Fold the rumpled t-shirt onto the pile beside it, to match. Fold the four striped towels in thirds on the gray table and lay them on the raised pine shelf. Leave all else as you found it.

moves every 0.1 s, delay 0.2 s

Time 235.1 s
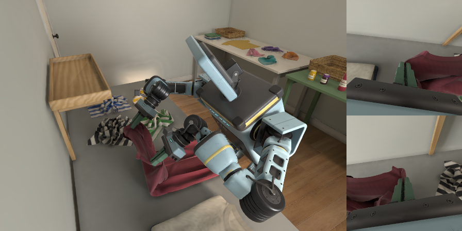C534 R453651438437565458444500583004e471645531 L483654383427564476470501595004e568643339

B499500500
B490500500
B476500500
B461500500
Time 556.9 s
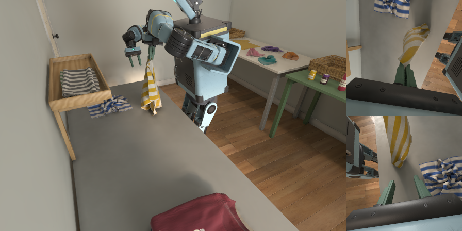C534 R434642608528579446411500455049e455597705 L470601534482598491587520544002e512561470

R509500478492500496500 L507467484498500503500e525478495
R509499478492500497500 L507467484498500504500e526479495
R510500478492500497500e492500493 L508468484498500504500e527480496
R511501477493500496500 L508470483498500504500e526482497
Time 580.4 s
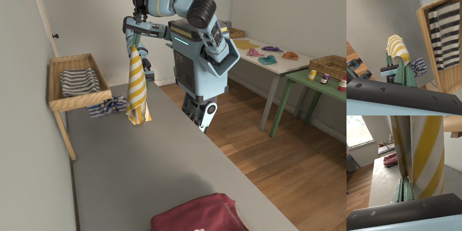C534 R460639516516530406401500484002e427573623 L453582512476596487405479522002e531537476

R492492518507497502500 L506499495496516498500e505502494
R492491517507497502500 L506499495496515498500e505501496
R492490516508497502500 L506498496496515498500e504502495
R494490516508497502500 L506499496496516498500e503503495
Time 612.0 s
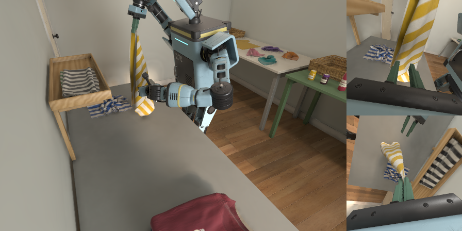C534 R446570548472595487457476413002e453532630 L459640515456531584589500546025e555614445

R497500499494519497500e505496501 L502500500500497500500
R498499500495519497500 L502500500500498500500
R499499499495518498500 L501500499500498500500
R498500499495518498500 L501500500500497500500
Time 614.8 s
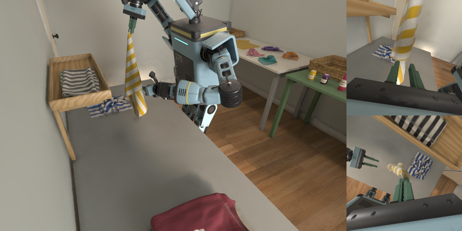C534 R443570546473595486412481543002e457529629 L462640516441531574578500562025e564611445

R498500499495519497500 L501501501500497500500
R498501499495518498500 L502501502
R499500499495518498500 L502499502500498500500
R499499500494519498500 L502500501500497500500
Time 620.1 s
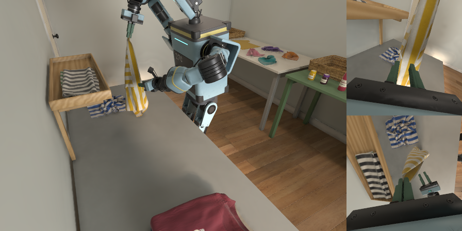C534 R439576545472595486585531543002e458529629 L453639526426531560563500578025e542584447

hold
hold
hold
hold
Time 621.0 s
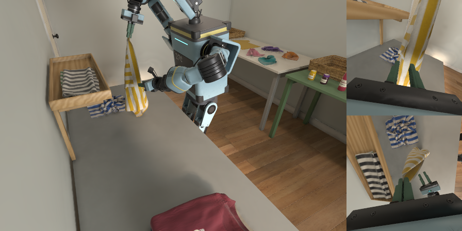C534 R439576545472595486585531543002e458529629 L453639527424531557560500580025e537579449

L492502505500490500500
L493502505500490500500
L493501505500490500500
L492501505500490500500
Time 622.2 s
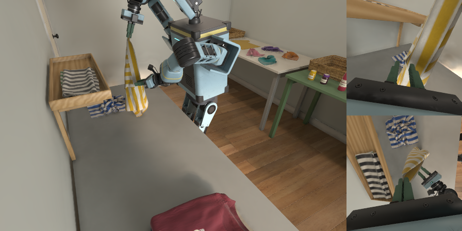C534 R439576545472595486585531543002e458529629 L445640532410531530532500595025e516573461

hold
hold
hold
hold
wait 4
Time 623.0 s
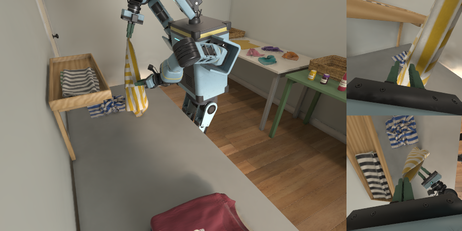C534 R439576545472595486585531543002e458529629 L445640532410531530532500595025e516573461

hold
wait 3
L495501501500499500500
L490503502
L489504503
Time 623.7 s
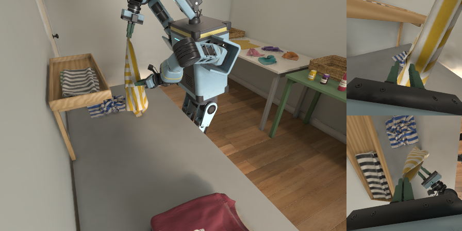C534 R439576545472595486585531543002e458529629 L445641532410531530531500595025e515573462

L490503503
L491503502
L492503502
L493503503
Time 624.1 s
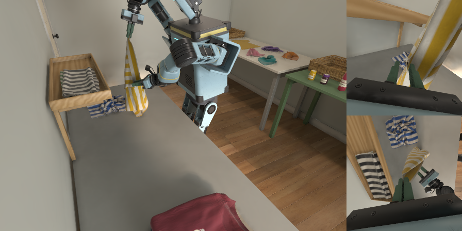C534 R439576545472595486585531543002e458529629 L440642533410531529531500595025e512574464

L493502502
L493503501
L493505501
L493506501
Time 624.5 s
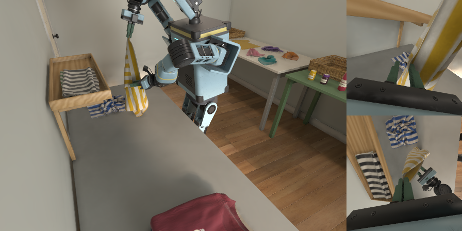C534 R439576545472595486585531543002e458529629 L437643533410531529531500595025e510575465

L494506500
L497504500
L499502500
hold
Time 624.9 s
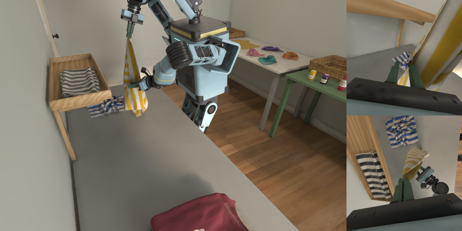C534 R439576545472595486585531543002e458529629 L434646533410531529531500595025e508577466

hold
hold
hold
hold
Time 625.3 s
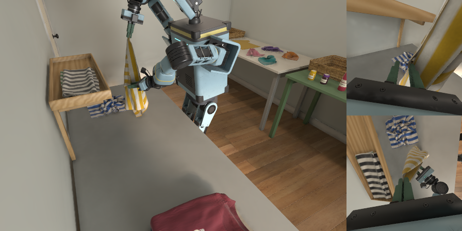C534 R439576545472595486585531543002e458529629 L434646534410531529531500595025e508577466

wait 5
L497501498
L494502497
L493503498501500500500
L492503500
L491504502
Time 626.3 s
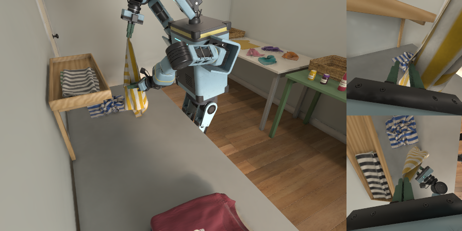C534 R439576545472595486585531543002e458529629 L433646533410531530531500595025e508578466

L491503504
L494502503
hold
hold
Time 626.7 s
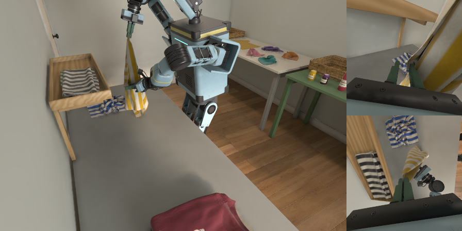C534 R439576545472595486585531543002e458529629 L429648534410531530531499595025e506580467

hold
hold
hold
hold
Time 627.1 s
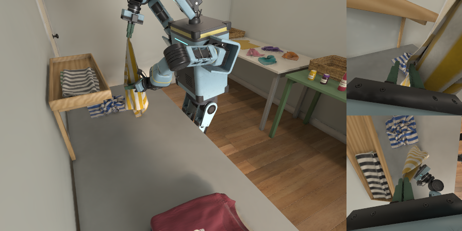C534 R439576545472595486585531543002e458529629 L429648534410531530531499595025e506580467

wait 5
L500500502500502500494
L501500503500505500488
L501501503499506500500
L501501503499505500495
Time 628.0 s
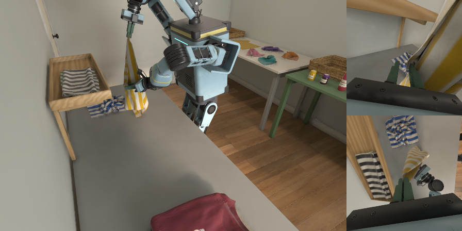C534 R439576545472595486585531543002e458529629 L429648534410531532533500594017e507580467

L500500503500505500500
L500500503500505500495
L500500502500505500500
L501500502500505500500
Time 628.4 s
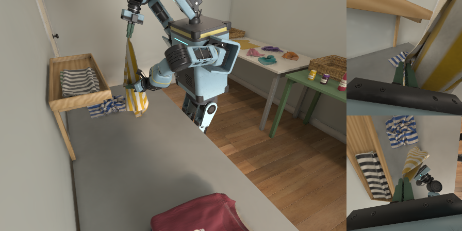C534 R439576545472595486585531543002e458529629 L429648535413531538540500591002e508580466

hold
hold
L500500500500501500500
hold
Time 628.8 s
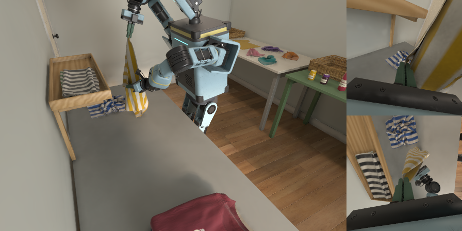C534 R439576545472595486585531543002e458529629 L430648536415531543545500589002e509581464

hold
hold
hold
hold
hold
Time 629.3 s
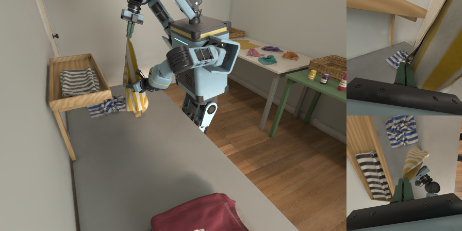C534 R439576545472595486585531543002e458529629 L430648536416531544546500589002e509581464

hold
R500499501502493501500 L502499497500502500500
R500497502504485502500 L504499494499504499500
R499497502505483502500 L505498493498506498500
R500497502505483502500 L505498493498506497500
R500497502505482502500e498501502 L505497492498506498500
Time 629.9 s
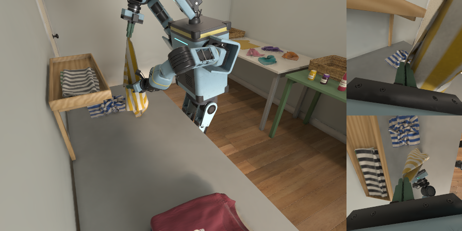C534 R439575545472595486575531558002e456530629 L431647534418533547550501586002e512581462

R501497502506482503500 L506497492498506498500
R501497503506482503500 L506496492498506498500
R501499503505482502500 L506497492499505497500
R501498503505482502500 L506496492499505498500
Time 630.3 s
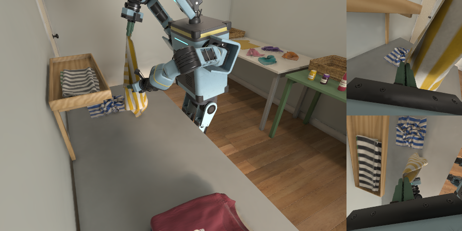C534 R440574546472595486556528578002e455530630 L434646531424537553558502582002e518580458

R502498503505482502500 L506495492498506498500
R502498503506483503500 L507494492498506498500
R502498503506483503500 L507494492498506498500
R503498502505482502500 L507494491499506498500
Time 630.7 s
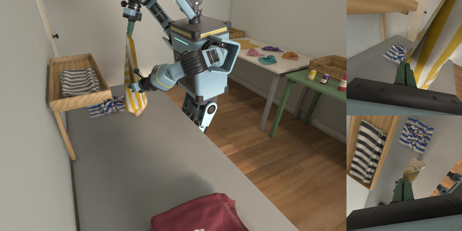C534 R440573548473595486532523592002e453532631 L436644527429541558564501577002e525582453

R503499503505482502500e497502503 L507494491499506498500
R502499503505483502500 L507494491498505498500
R503498503505483503500 L508493491498505498500
R503499503506482503500 L509493490498506498500
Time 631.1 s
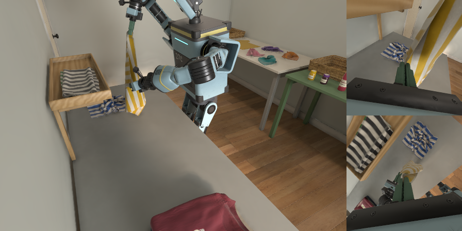C534 R441573549473595486506516598002e451533632 L439641523436544562570501571002e533588449

R504500503506482502500 L508493490498506498500
R504500502505482502500e498501502 L508493490499506498500
R503500503505482502500e499501503 L508493491498506497500
R504499504505483502500 L509492490496505497500
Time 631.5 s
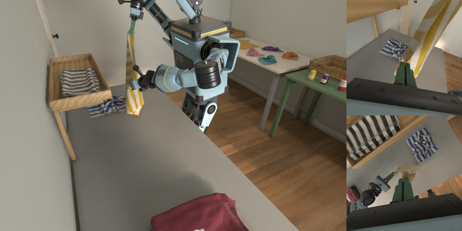C534 R443573550473595486479508597002e450534633 L443638519443548566576501565002e539592447

R505500504505483501500 L510492490494503498500
R506500504505482501500 L512491490493503498500
R507501504505482500500 L515491490493503497500
R508501504505483500500 L516490489493503497500
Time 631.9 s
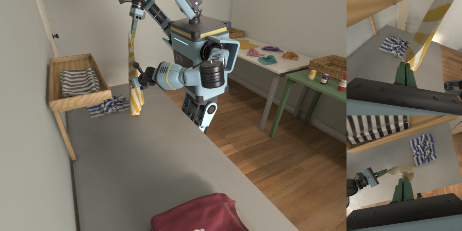C534 R445573552474596486454500589002e448536634 L448635515448555565579503561002e543588446

R508501505505483501500 L518489489493503497500
R509502505505482501500 L520489491493503497500
R510502506505482501500e499501504 L521488491493502498500e518487499
R511502506505483500500 L522487491493503498500e518487500
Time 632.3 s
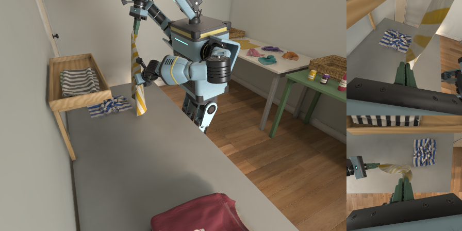C534 R448573554476596487433494574002e447538634 L455630510453564561582505557002e550583445

R511501506505483500500 L523487491493503497500
R511502506505483501500 L523486491493503497500
R511503506505483501500 L523487492493503497500
R511502506505482500500 L523486493493503497500
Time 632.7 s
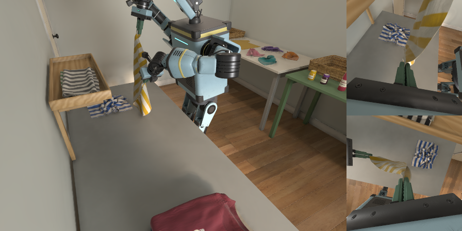C534 R453574557478597488416488554002e446538635 L465625507458572556584508553002e558579445

R511502507505482500500 L523486494493503497500
R511503507505483501500 L523486494493503498500
R511503506504483501500 L522486494493503497500
R511503505505482500500e499501501 L521486494493503497500
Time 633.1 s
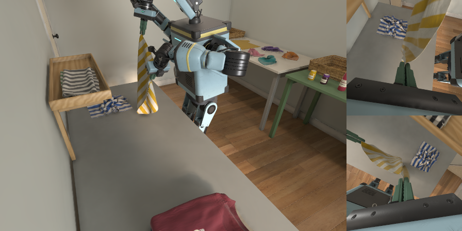C534 R457575559480597489406484529002e444540636 L475619504463579549586510549002e566577445

R510502505505483500500 L520486495493503497500
R511502505504487500500 L519487496493502497500
R511503505502490499500 L518487497493500496500
R511503505502492498500 L518487497493500495500
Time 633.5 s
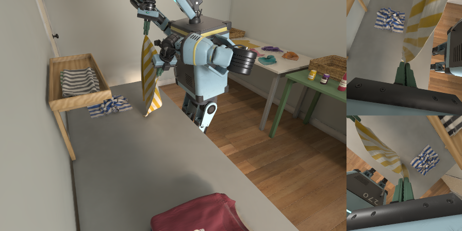C534 R462576562482598491402482505002e444540635 L484613502468585542589511545002e570576446

R511504505502493498500 L518487496493500495500
R511504505502493498500 L519487496493500495500
R511504504502492498500 L519486497493499495500e505488504
R511504504502492498500 L519486498493499495500
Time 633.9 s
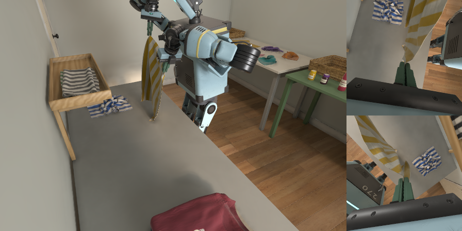C534 R467578564485599492401485493002e443541636 L492607501474591533589509545002e572573447

R512505504502492498500 L518486498493500495500
R512505504502492498500 L518486498493500495500
R511505504502492498500 L518486498493500496500
R512505504502492497500 L519486499493500496500
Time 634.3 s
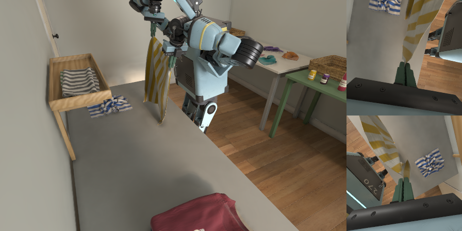C534 R472580566489599493403488481002e442543635 L500601500481595523589507545002e574568449

R513505504502492497500 L519486499493500495500e498494502
R512506504502492498500e500500497 L519486499493499495500e497493501
R511506503502493498500 L518486500493499495500
R513505503502493498500 L518484501493500495500
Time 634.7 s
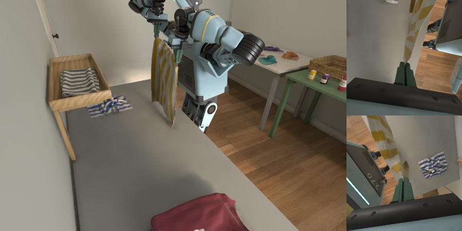C534 R477583567493600495405492469002e441544633 L508595499487598513589506545002e574566450

R513507504502492498500 L518485501493500495500
R512507504502492498500 L518485501493499495500
R511506503502493498500 L517486501494499496500e496493503
R507503502501495499500 L510491501496500497500e495496501
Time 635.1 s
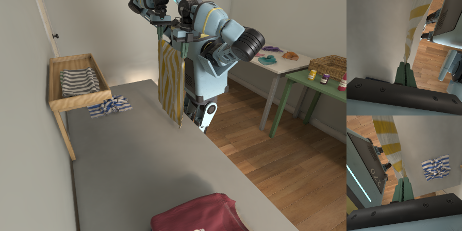C534 R482585569496600498409495459002e441544632 L516588500494600502589504545002e574561452

Le496499500
R500500500 L500500500
hold
hold
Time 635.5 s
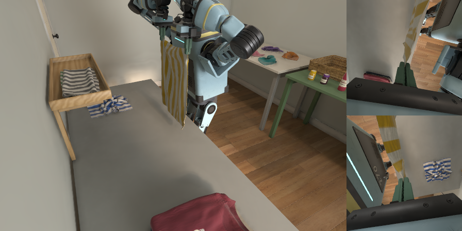C534 R484586569497600498411496455002e441545631 L519586500497600499589503545002e572560452

hold
R501500499
hold
hold
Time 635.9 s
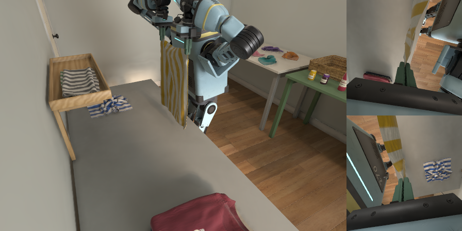C534 R484586569497600498411496455002e441545631 L519586500497600499589504545002e573560452

hold
hold
hold
hold
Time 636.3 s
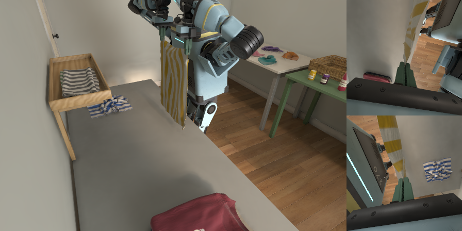C534 R484586569497600498411496455002e441545630 L519586500497600499589504545002e573560452

hold
hold
hold
hold
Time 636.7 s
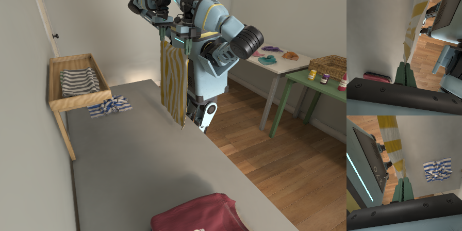C534 R484586569497600498411496455002e441545630 L519586500497600499589504545002e573560452

hold
hold
hold
hold
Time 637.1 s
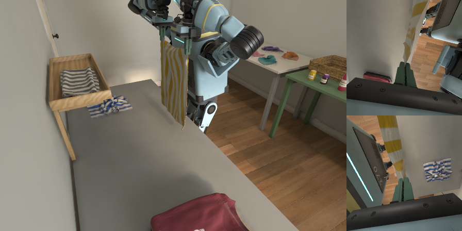C534 R484586569497600498411496455002e441545630 L519586500497600499589504545002e573560452

hold
hold
hold
hold
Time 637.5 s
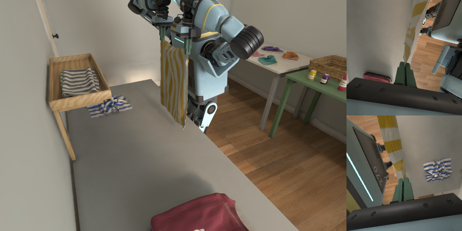C534 R484586569497600498411496455002e441545630 L519586500497600499589504545002e573560452

hold
hold
hold
hold
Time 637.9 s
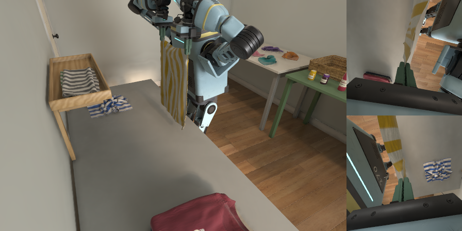C534 R484586569497600498411496455002e441545630 L519586500497600499589504545002e573560452

R500504502 L502504499500500501500
R501508503500500501500 L503509498499500501500
R501511503 L503511497499501501500
R500511502499500501500 L502511498499501501500
R499511502499500501500 L501511498499500502500
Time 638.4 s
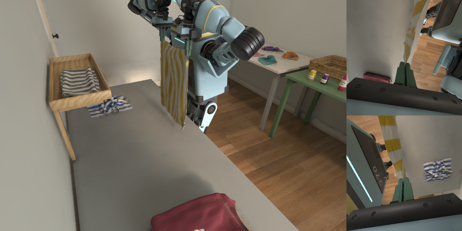C534 R484588570496600498411495455002e440545631 L520589500496600498589505545002e574562451

R498511501499500501500 L500511498
R496512499499500502500 L496511497499500502500
R492512496499500503500 L492512496499501503500
R488512494499499503500 L488513494499501503500
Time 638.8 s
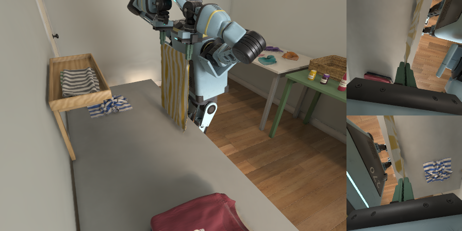C534 R484593570494600497411493455002e439547631 L520593499493600497589507545002e575565450

R485513493498499503500e497505501 L485514492498500503500
R483515492498500504500 L483515492498500504500
R483517492498500505500 L483516492498500505500
R483518491498500504500 L482518492498500505500
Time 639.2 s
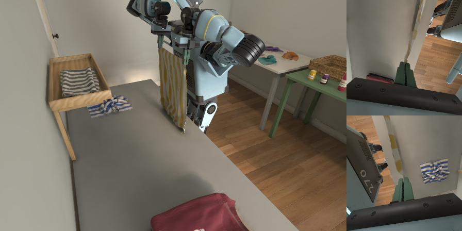C534 R478599568489599495411488455002e437550631 L515599496489599494589512545002e574568449

R482519490497500504500 L481519491498500504500
R480520490497500504500 L480520490498500504500
R479521490498499504500 L479521490498500504500e497504498
R479522490498499504500 L478522490498500504500e495504498
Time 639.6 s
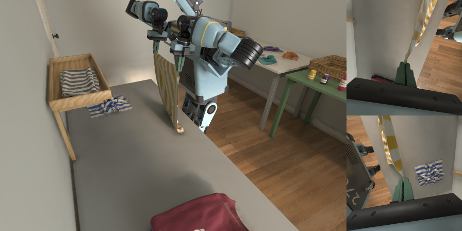C534 R471607563483598491412481456002e434554630 L507607492483598492588519544002e572571448

R479523489498500504500 L478522489498500505500
R478523489498500504500 L478523489498500505500
R477523488498500504500e495511497 L477523489498500504500
R477523489498500504500e496510497 L477524489498501504500
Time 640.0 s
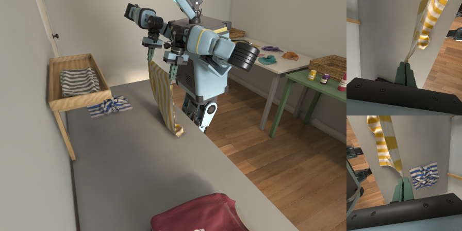C534 R461617559478597489413475456002e431560629 L497617487477597489586525544002e569574446

R478523489498500504500 L477523489498501504500
R478523489497500504500 L478522489498500504500
R479523489498500504500 L478522490498500504500
R479522490498500504500 L479522490498500504500
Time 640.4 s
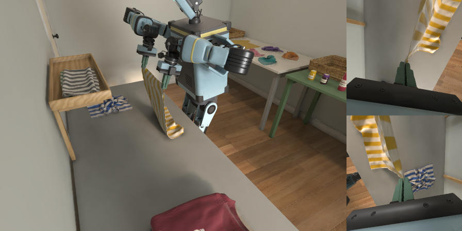C534 R451627554473595487415469457002e429566628 L487627482472595486585531542002e565577445

R480521490 L480521490499500503500
R481521490499499502500 L480521490499500503500e488503500
R481521490499499503500 L480521491499500503500
R481520490498500503500 L480520491499500503500
